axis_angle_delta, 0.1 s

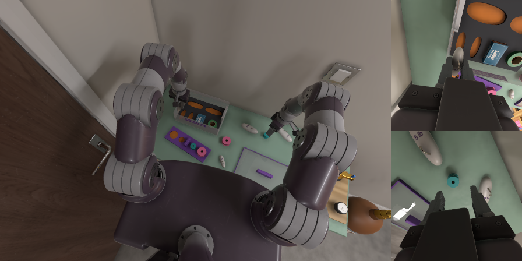R 509 -277 864, 1 -1 -100, 79 -61 1, 57. L 514 236 905, 0 5 -100, -8 -100 -5, 21. Base. Camera 4 15 1716, 42 11 -90, 25 -97 0

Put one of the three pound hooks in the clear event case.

right position: 0.0 0.0 0.0; rotation: 0.21 -0.34 -0.92 0.1
left position: 0.7 -0.9 -2.4; rotation: -0.09 -0.19 -0.98 3.2; gripper: 0.0
